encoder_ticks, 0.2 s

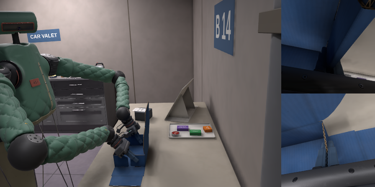R joints 65 44 -101 118 13 -72 -87, 708 -123 849, 70 1 -71, 2 -100 0, 2. L joints 67 42 -99 116 34 -73 -93, 696 120 835, 47 1 -88, -3 100 0, 9. Torso joints 780. Base. Camera 937 -1211 1497, -16 95 -25, 99 15 -7
2791,2546,896,3394,2195,1227,1063,2,2812,2530,920,3363,2436,1220,995,9,780,0,0,2048

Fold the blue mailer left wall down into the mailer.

2787,2544,893,3390,2177,1227,1068,0,2802,2527,914,3350,2426,1235,992,6,779,0,0,2048
